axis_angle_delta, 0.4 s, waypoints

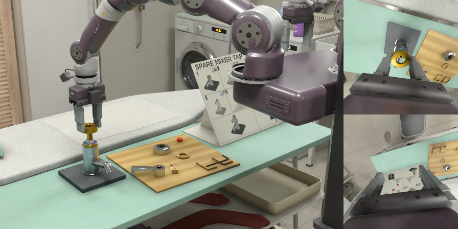R 309 -229 1220, 0 0 -100, 0 100 0, 94. L 507 412 1030, 0 0 -100, 11 -99 0, 48. Base. Camera -834 1079 1621, 76 -55 -35, -58 -81 0

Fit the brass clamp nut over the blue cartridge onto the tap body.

right position: 0.0 0.0 0.0; rotation: 0.43 -0.90 -0.01 0.2
left position: 0.0 0.0 -3.2; gripper: 3.8
base: 0.0 0.0 -0.1
